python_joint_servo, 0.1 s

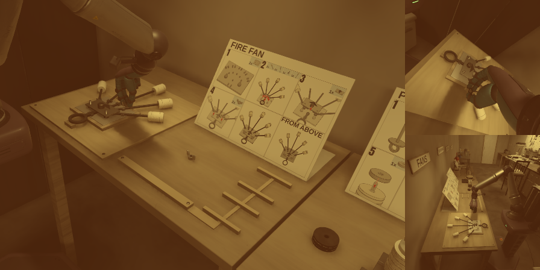R joints 65 39 47 102 9 61 -112, 434 -109 103, 0 -1 -100, 11 99 -1, 8, tips 15 34 124, 23 58 125, 6 58 125, -10 43 56, -22 41 51. Torso joints 666. Base. Camera -189 -896 612, 67 52 -53, 65 -76 7
arm.servo_j([1.140, 0.677, 0.815, 1.774, 0.153, 1.072, -1.946])
arm.gripper.move(0.008)
arm.move_thumb(0.015, 0.034, 0.124)
arm.move_index(0.023, 0.058, 0.125)
arm.move_middle(0.006, 0.058, 0.125)
arm.move_ring(-0.010, 0.043, 0.056)
arm.move_little(-0.022, 0.041, 0.051)
torso.move(0.666)
base.move(0.000, 0.000, 0.000)

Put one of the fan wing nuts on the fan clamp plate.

arm.servo_j([1.043, 0.627, 0.882, 1.890, 0.180, 0.985, -1.902])
arm.gripper.move(0.000)
arm.move_thumb(0.017, 0.046, 0.120)
arm.move_index(0.022, 0.051, 0.122)
arm.move_middle(0.006, 0.050, 0.122)
arm.move_ring(-0.010, 0.042, 0.056)
arm.move_little(-0.021, 0.041, 0.051)
